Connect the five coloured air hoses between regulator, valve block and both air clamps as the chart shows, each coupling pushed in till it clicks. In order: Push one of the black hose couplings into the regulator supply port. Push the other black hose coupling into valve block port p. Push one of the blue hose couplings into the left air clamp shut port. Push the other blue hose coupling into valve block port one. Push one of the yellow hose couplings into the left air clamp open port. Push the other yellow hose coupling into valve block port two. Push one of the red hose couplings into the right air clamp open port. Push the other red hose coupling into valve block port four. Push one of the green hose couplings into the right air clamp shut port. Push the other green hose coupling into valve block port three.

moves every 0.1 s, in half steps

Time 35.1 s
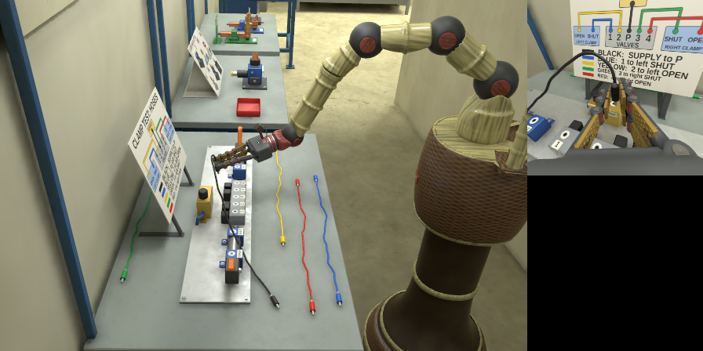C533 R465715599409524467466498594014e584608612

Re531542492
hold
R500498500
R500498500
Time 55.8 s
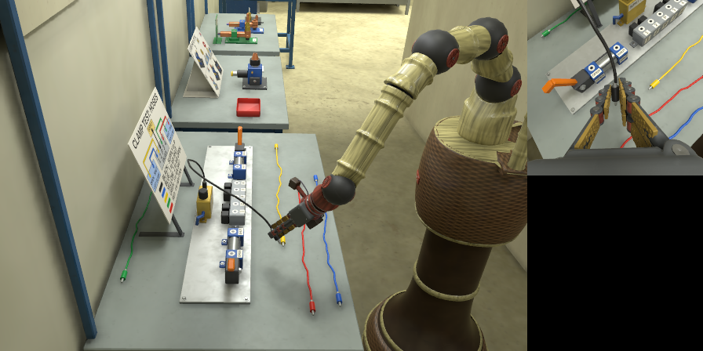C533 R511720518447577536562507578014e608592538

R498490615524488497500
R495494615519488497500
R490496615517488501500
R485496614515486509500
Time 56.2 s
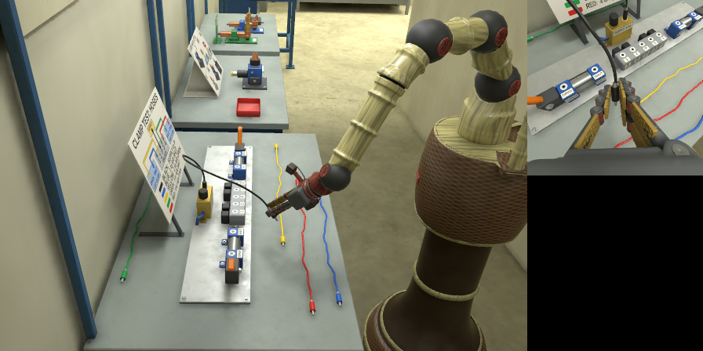C533 R509720542444572541554494584014e606588548

R478496611515484519500
R472496608512482530500
R468496606512480537500
R461498603511478543500
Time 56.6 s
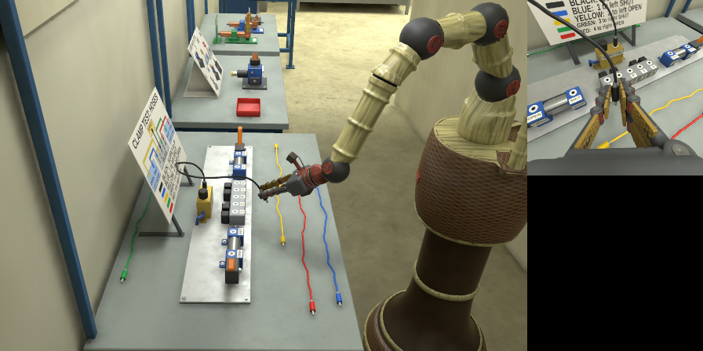C533 R503720566427556539544495590014e605592561

R456500599510480546500
R457506589512482545500
R456510576511486540500
R454520558509490537500
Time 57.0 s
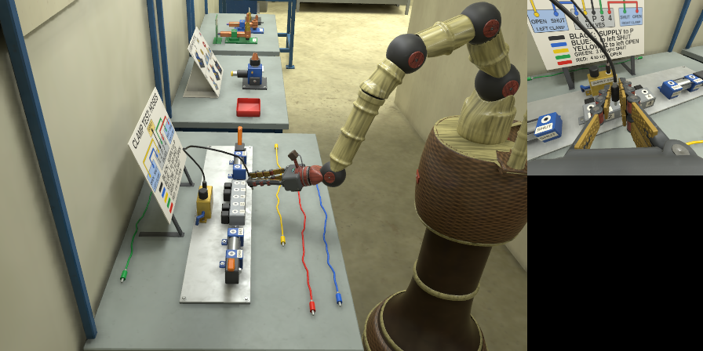C533 R493722585410528532533498594014e601608573

R450526541508494531500
R456530528508496523500
R461526518505498518500
R479514508502500511500
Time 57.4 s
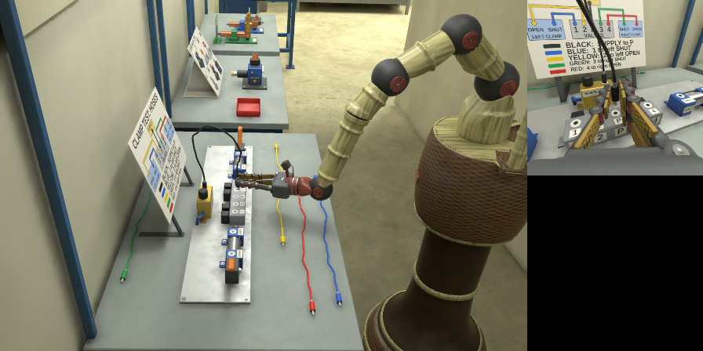C533 R484727591405511531531498595014e596627578

R496502505
hold
hold
hold
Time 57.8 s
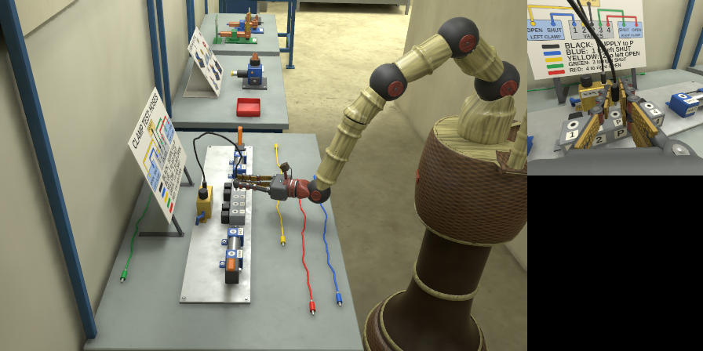C533 R482729592405508531531499595014e595629579

hold
hold
R503512501498500501500
R504526500
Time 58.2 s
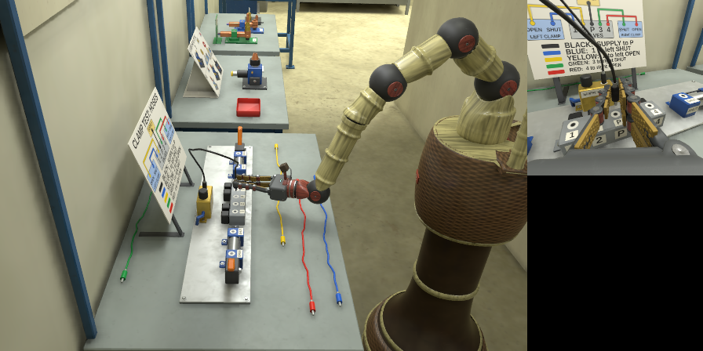C533 R482730592405508531531499595014e595631579

R506528501
R504518502
R504514502499500498500
R504512502
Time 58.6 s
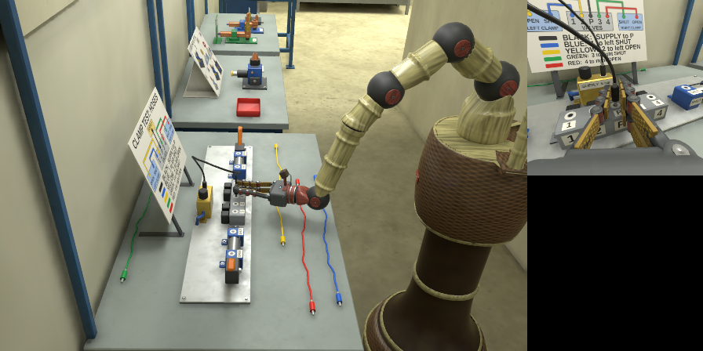C533 R482736592405509531531500595014e594636578

R503506501
R504504502
hold
hold
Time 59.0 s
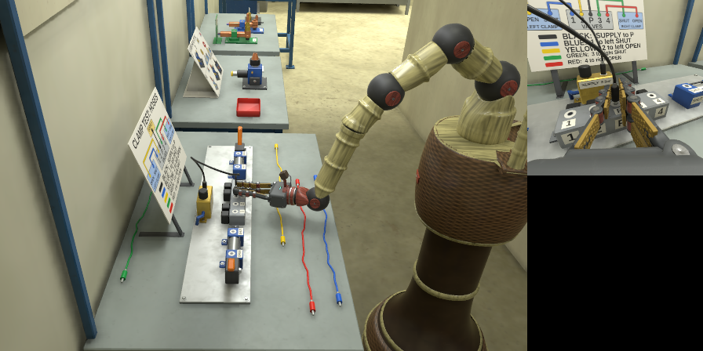C533 R482736591405508531531500595014e594637578

R506508501
R507512503499500498500
R507516503
R507516503
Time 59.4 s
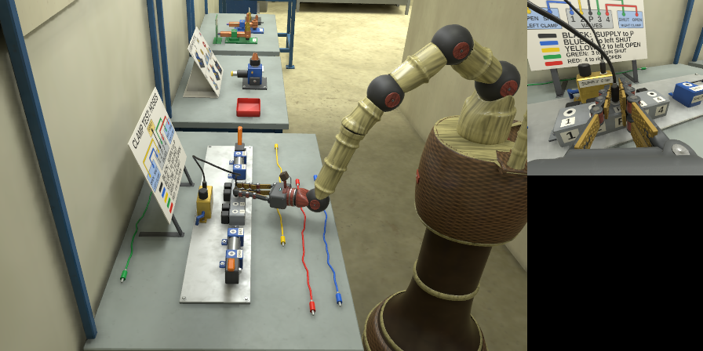C533 R482737591405508531531500595014e594638578

R508520502500500496500
R508524502498500494500
R508524502
hold
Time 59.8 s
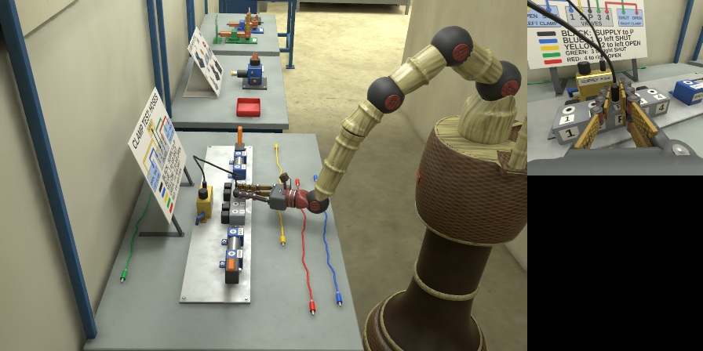C533 R482739591405507531531500595014e594640578

hold
R508510502e519516504
R507506503
R507500503499500498500
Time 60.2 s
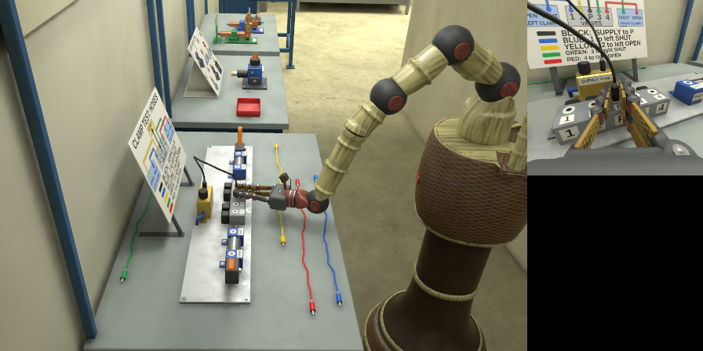C533 R482739591405508531531500595014e596641579

R504496502
hold
hold
hold
R504498502500500500510
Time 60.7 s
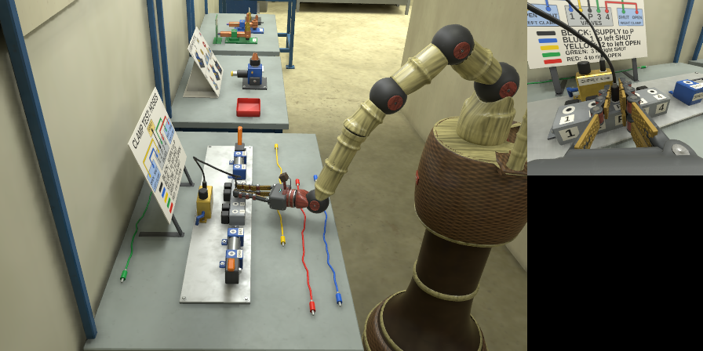C533 R482739591405508531531500595014e597640579

hold
hold
hold
hold
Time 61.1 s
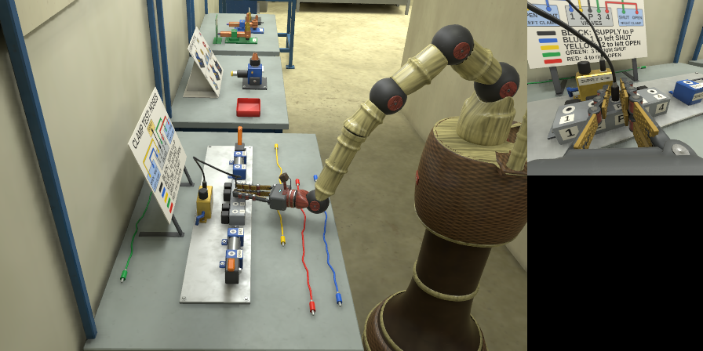C533 R482739591405508531531500595020e597640579

hold
hold
hold
R526492496499500498500
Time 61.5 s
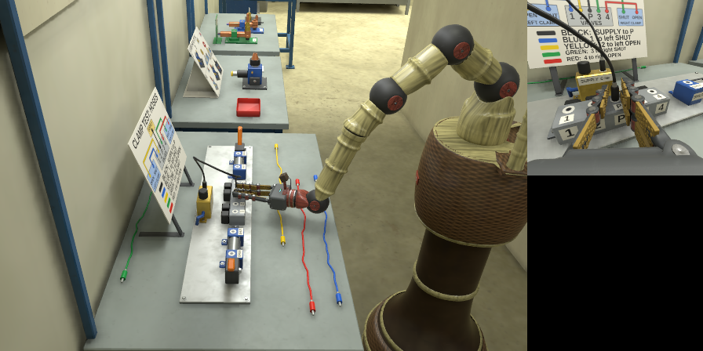C533 R482739591405508531531500595024e597640579

R549486488498500494500
R564472478494500480500
R565460475488500467500
R568454466483506459505
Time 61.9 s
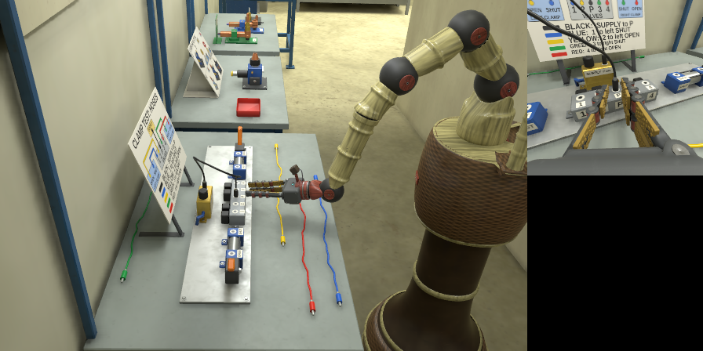C533 R496734587408527530531500595024e601624576

R572460449479516452500
R567462431477526453500
R562466418478532457500
R560472412478534462500
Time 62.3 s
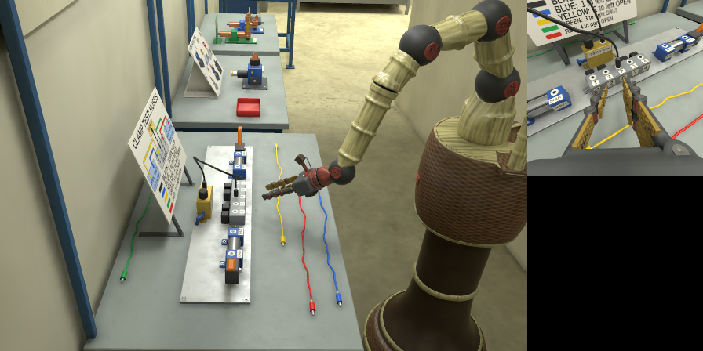C533 R510727572428558538548503587029e608598566

R560476407479534466500
R560478405478534476500
R559482403476534485500
R556486402474532493500
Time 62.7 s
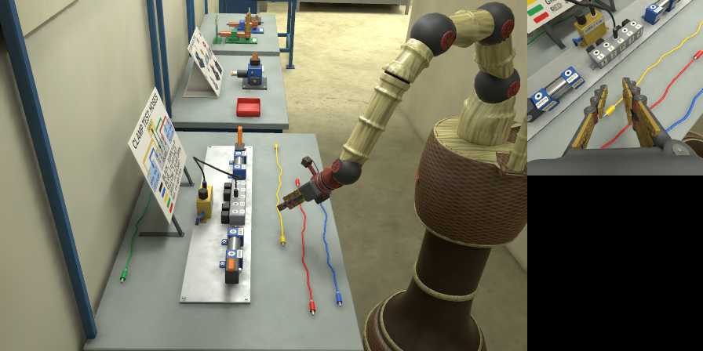C533 R522724551447574541568508572029e610587554

R553488400472528501500
R555494401470526505500
R554498399467526507500
R553502400464526504500
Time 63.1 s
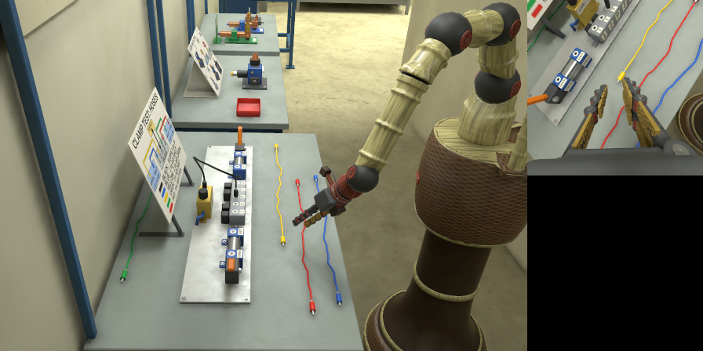C533 R533724530452581534580525554029e617584545

R553506400463526498500
R554510402460526490500
R555516401459528481500
R556520402459528474500
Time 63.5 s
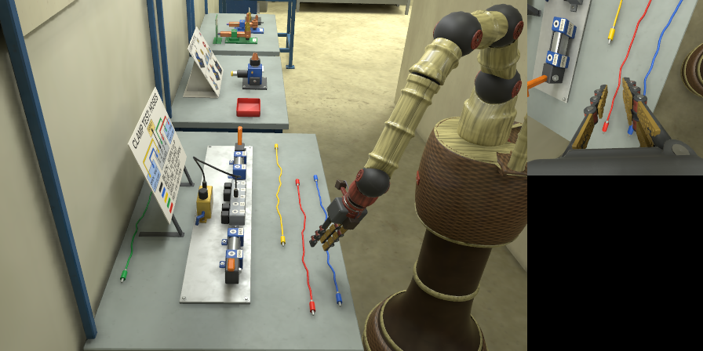C533 R544727509465592519591529529029e620582540

R556526405460528466500
R553536412459528462500
R547546418463528460500
R536554434469524465500
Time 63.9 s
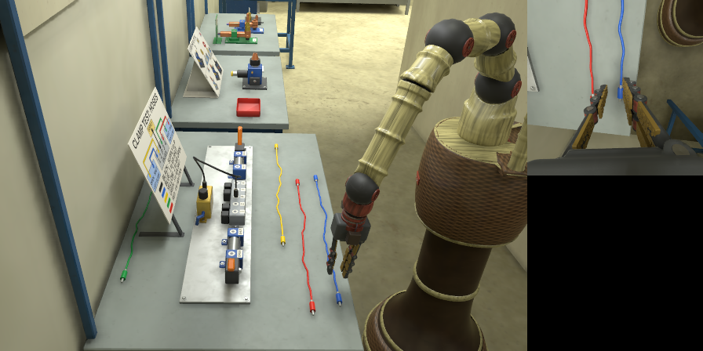C533 R555737491492600499600508505029e614586536

R519556462478516476500
R505542485487510487500
R502518496492504495500
hold
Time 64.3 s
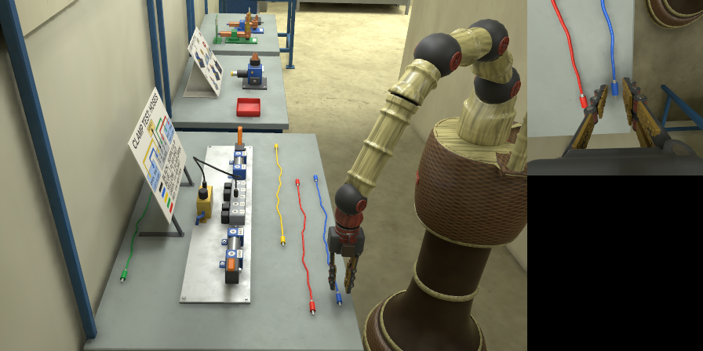C533 R556745488499600491600500498029e609594535

R504496502
hold
hold
hold
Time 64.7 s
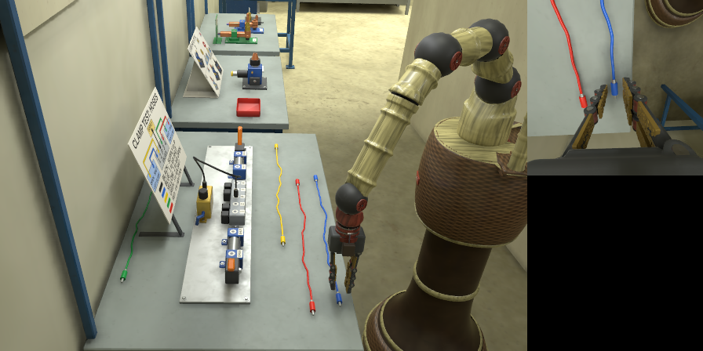C533 R556745488499600491600500498029e609594535

R499498503
hold
R501496502
hold
hold
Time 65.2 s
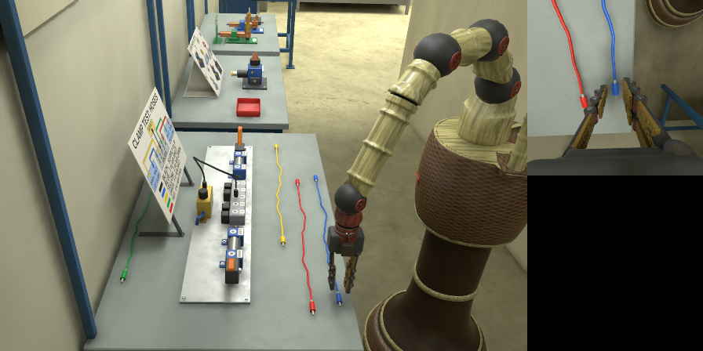C533 R556745488499600491600500498029e609594535

R503510498
R501524494
R501528494500498500500
R500522496
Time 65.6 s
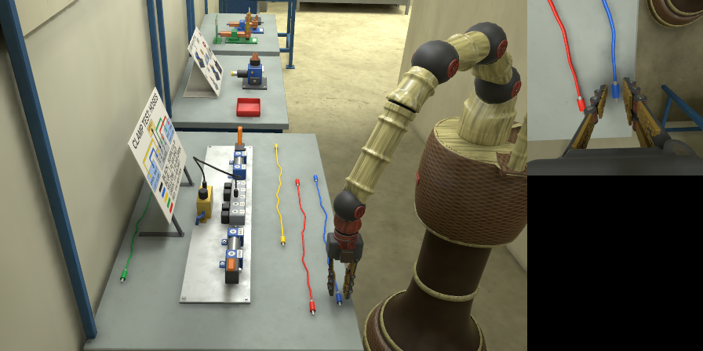C533 R555750487500600491600500499029e608598534

R504520500
R504516500
R503508501
hold
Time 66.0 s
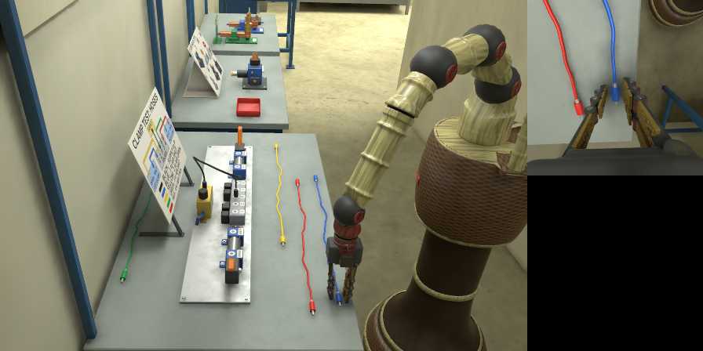C533 R555753486500600491600500499029e607601533

hold
hold
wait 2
R503500501499500503470
hold
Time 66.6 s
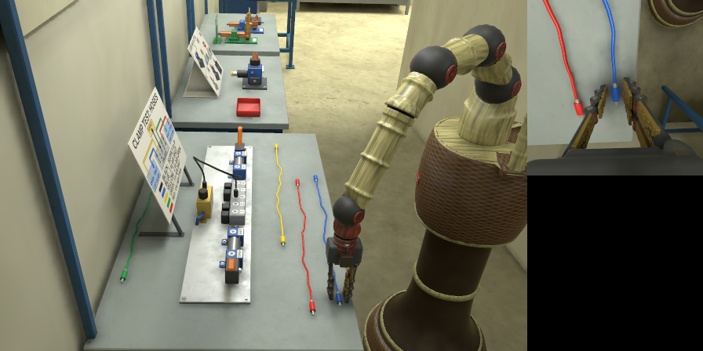C533 R555753486500600491600500499029e607601533

hold
hold
hold
R499500503498500501500
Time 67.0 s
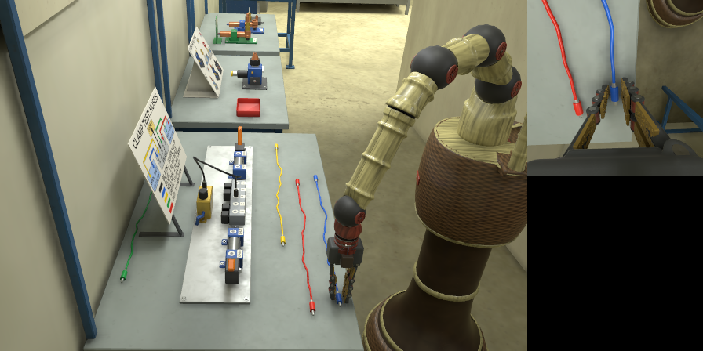C533 R556753486500600491600500499019e607601533

hold
R502498503
hold
hold
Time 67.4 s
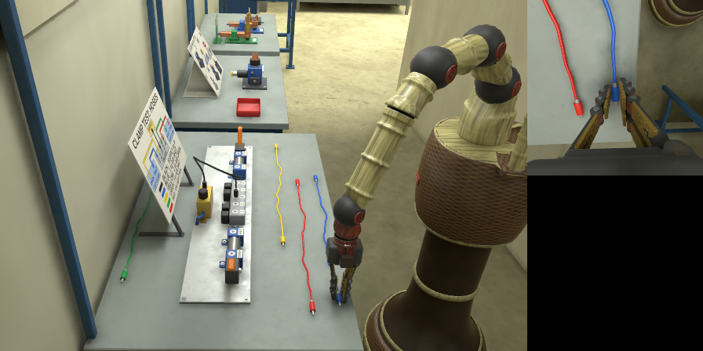C533 R555753486500600491600500499014e607601533

hold
hold
R503474505
R501446509
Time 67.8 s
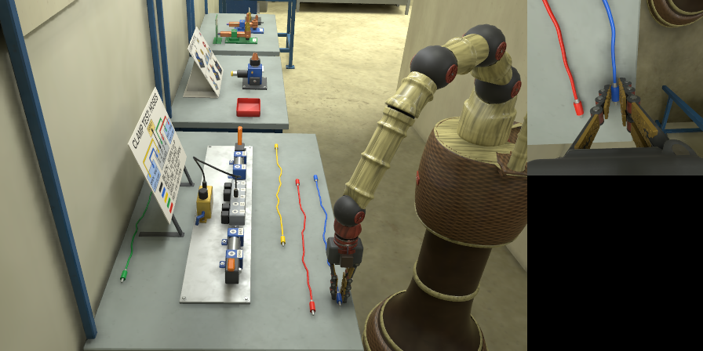C533 R556752486499600491600501499014e607600533

R491414513500496507500
R485400521502488515500
R466396529507478529500
R450404534510472538500
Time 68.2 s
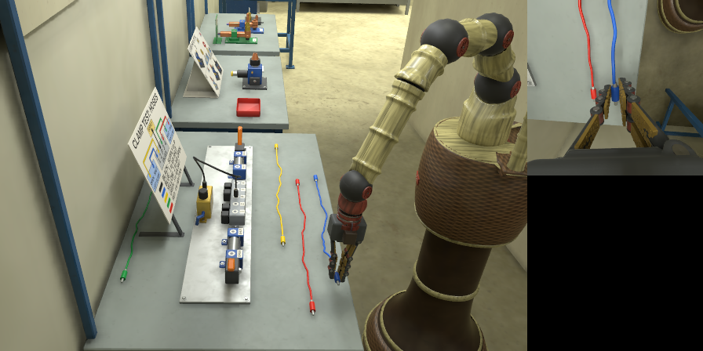C533 R551733490488599491599512508014e613584539

R444410535514468544500
R443414534515468545500e530456517
R442412535516468544500
R439410539520470542500
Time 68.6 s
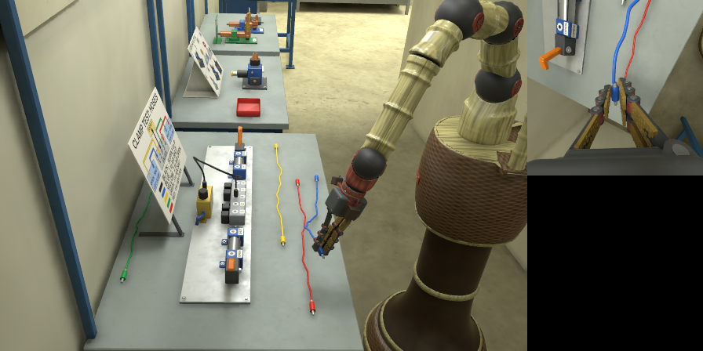C533 R539715498460592494586539532014e621572545

R436412545523472540500
R436414548525472536500
R435418551525474529500
R435420554527476523500
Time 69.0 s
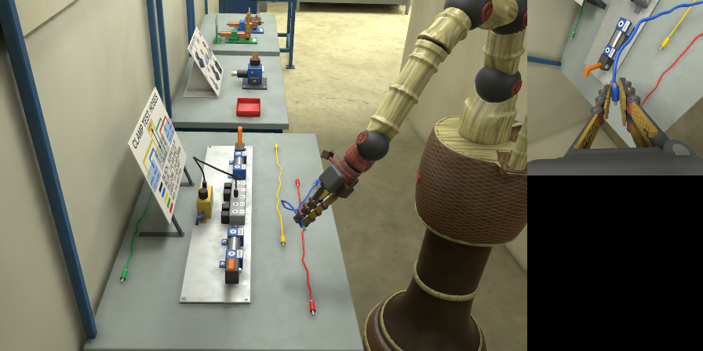C533 R526698508440580499566550556014e628568553

R432424560528478518500
R433428562529480512500
R435434565530482507500
R434438568531482504500
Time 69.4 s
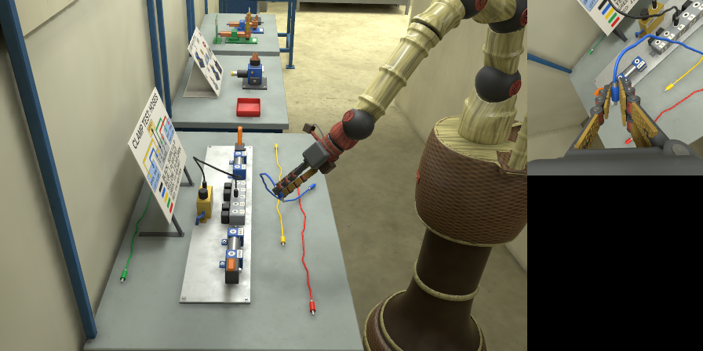C533 R511684521433574505552542575014e626563559

R432454572533478507500
R431478575537474514500
R443516567536474522500
R460550549533476529500
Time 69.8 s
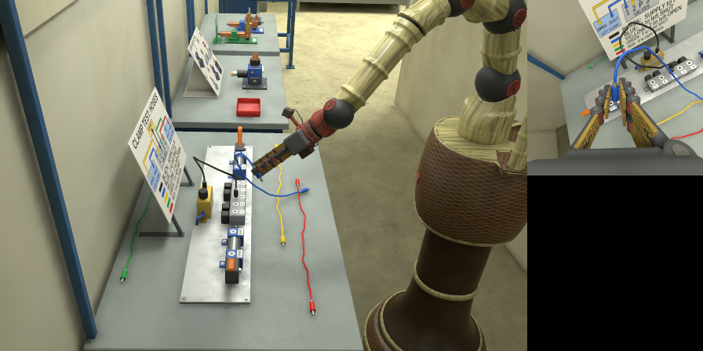C533 R496680536426566511534524591014e621565563

R480578532529478534500
R493594519525480536500
R500606512522482538500
R500610507519484538500
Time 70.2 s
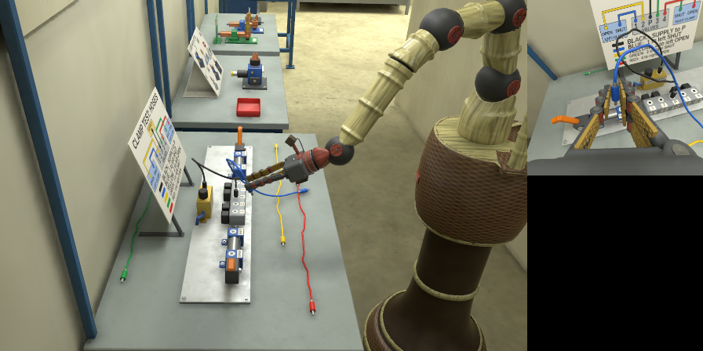C533 R493699541411545511517510598014e618590563

R498602504517488534500
R493590504515490531500
R484576505512492530500
R474566507508494528500
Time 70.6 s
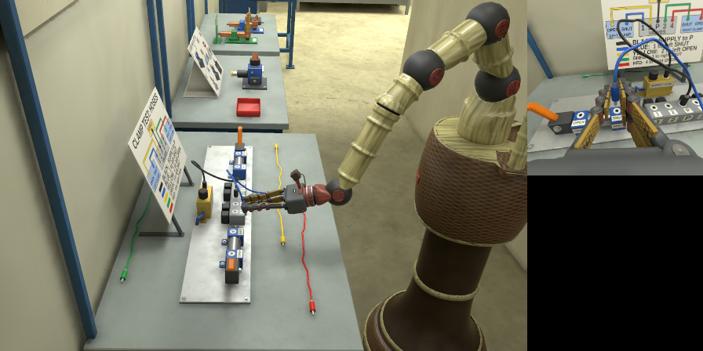C533 R489719542403522509509501600014e611617561

R465554505505496523500
R462540503503498519500
R472524504500500514500
R491510501
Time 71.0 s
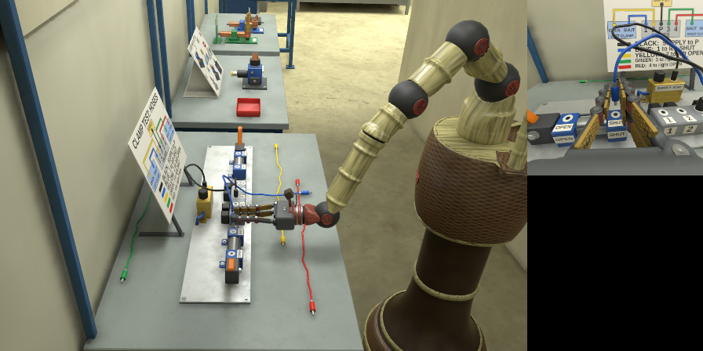C533 R481728543401508508508499600014e606636561

Re503520501
hold
R504496502
hold
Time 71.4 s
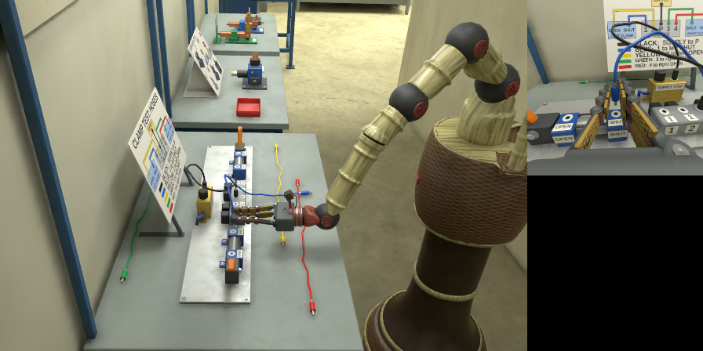C533 R481728543401507508508500600014e606638561

hold
hold
hold
hold
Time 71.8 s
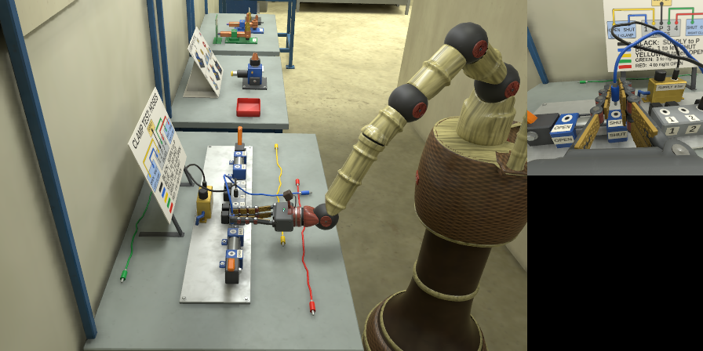C533 R481729543401508508508500600014e606638561

R506510501
R506524501
R506528501
R503518501
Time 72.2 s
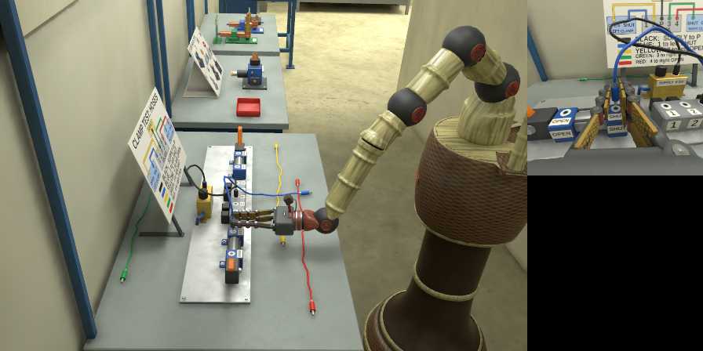C533 R481733542401507508508500600014e606642561

R506514501
R504510502
hold
hold
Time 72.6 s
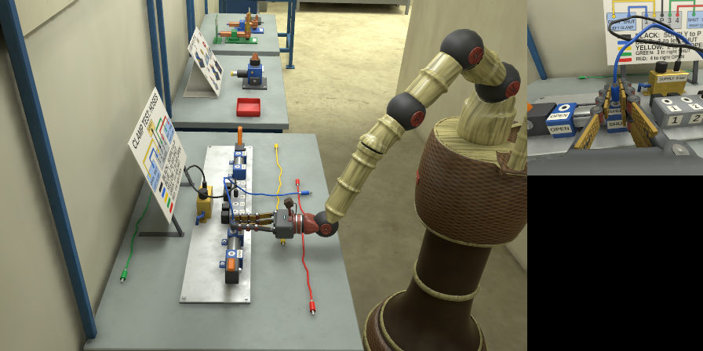C533 R481736542401507508508500600014e605645560

hold
R503508501501500497500
R504514502
R506518501
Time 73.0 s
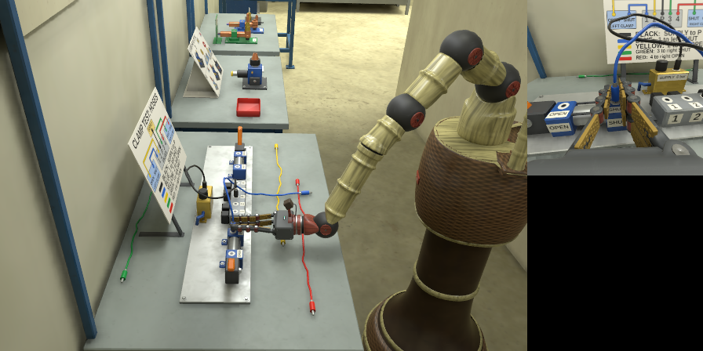C533 R481737542401507508508499600014e605645560

R506518501498498497500
R506522501
R507524503
R507524503501500494500
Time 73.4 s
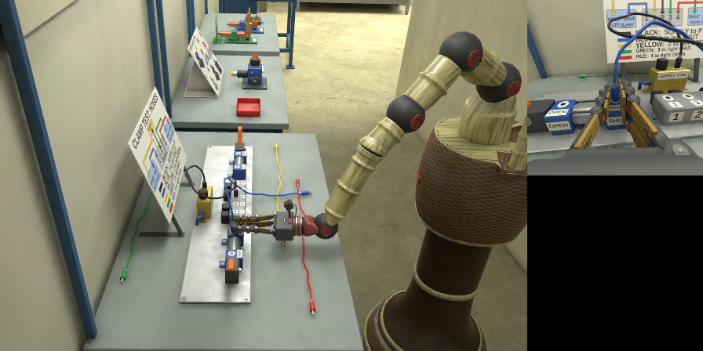C533 R481738542401507508508500600014e605647560

hold
hold
R506512501
R506506501
R504500502501498497500
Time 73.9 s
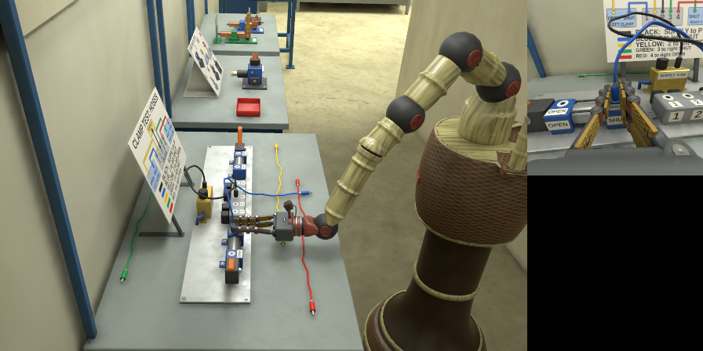C533 R481738542401507508508499600014e605647560

R503496501
hold
hold
hold
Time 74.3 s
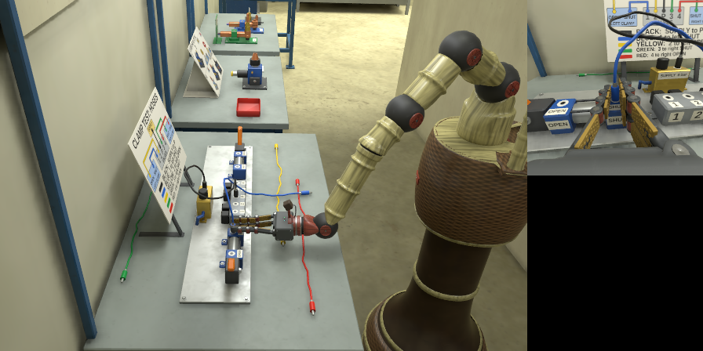C533 R481738542401508508508499600014e605646560

R503498501498500501510
hold
hold
hold
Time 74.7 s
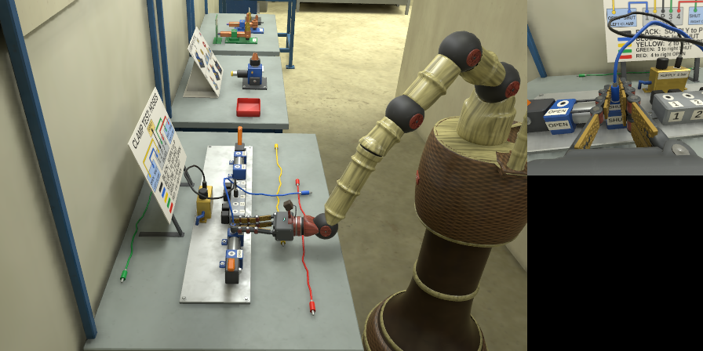C533 R481738542401507508508500600016e605646560

hold
hold
hold
hold
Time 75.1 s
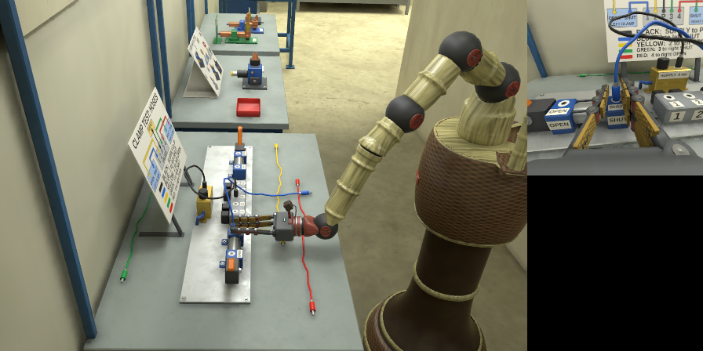C533 R481738542401507508508500600024e605646560

R525492503501500497500
R549486499498500494500
R561476499494500483500
R559466500492502472500
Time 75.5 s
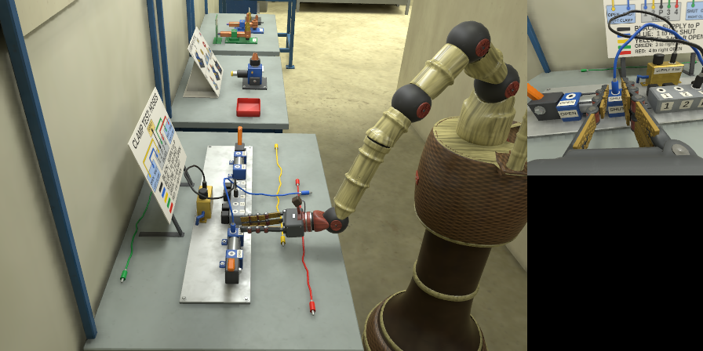C533 R491735542402517507508502600024e608637560

R559462503486504466503
R555468512468512468500
R549472521448522471500
R541478526437530476500
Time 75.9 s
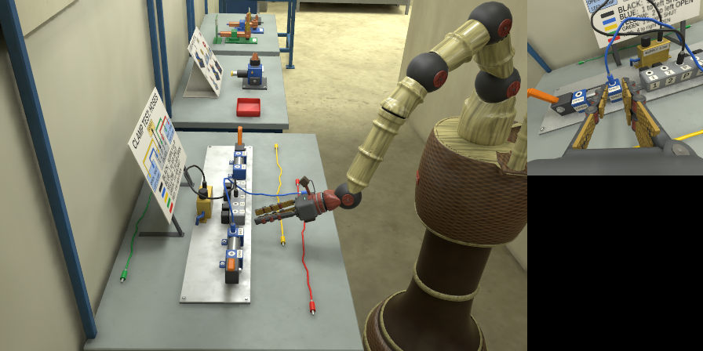C533 R502730544409540508520526594027e615615562

R534482531435534480500
R529484531434538483500
R528484529435540484500
R528484529438544488500
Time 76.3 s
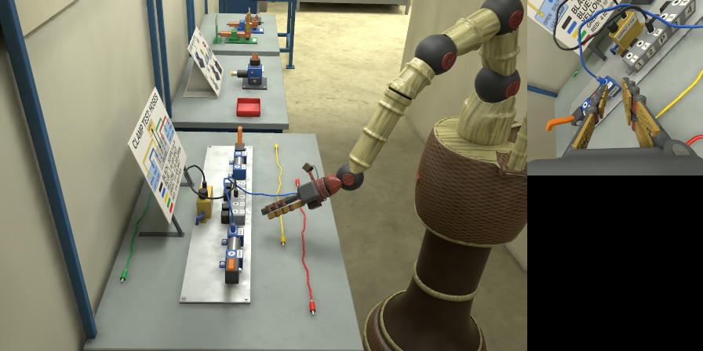C533 R508727550417555510547561564027e620604567

R527486531439546489500
R525488532441548490500
R523486533442550492500
R523488533445552492500
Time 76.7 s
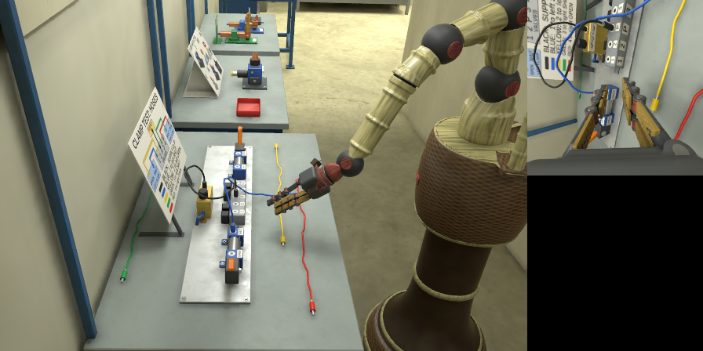C533 R513726557425565512566574513027e625598571

R523490533445552492500
R521492534446554494500
R521490536449556494500
R520490535450556496500
